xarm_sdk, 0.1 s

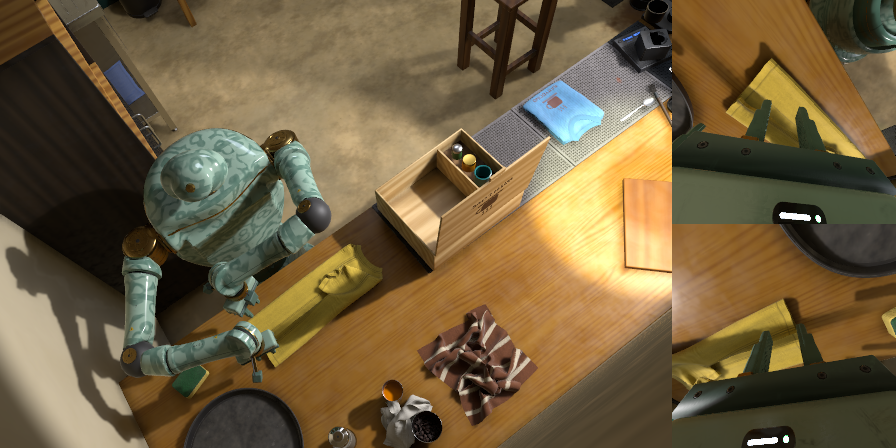R 504 -149 103, -6 4 -100, -19 -98 -3, 35. L 367 -105 107, 10 1 -99, -55 84 -5, 35. Base. Camera 1056 -16 1650, -43 15 -89, 59 80 -15
right.set_servo_cartesian([503.5, -148.6, 102.7, -178.5, 3.5, -10.9])
right.set_gripper_position(270)
left.set_servo_cartesian([366.9, -104.6, 106.7, -177.3, 5.1, -146.6])
left.set_gripper_position(272)
base.move(0.0, 0.0, 0.0)

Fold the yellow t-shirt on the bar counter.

right.set_servo_cartesian([503.3, -142.8, 93.1, -179.1, 3.7, -4.7])
left.set_servo_cartesian([365.7, -125.3, 92.5, -178.9, 6.0, -166.5])
